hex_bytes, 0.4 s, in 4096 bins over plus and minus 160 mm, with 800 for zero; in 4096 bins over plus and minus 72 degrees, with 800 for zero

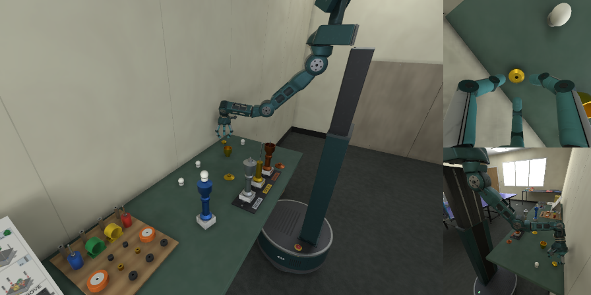R 22 630 1370, 0 100 -1, -1 -1 -100, 49, tips 0 -33 153, 29 16 152, -29 17 152. Base. Camera 697, 0 47 88, 100 -1 0

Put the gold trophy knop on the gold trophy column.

7FE7F9879800800800AA9800800800800800800800800800800800800
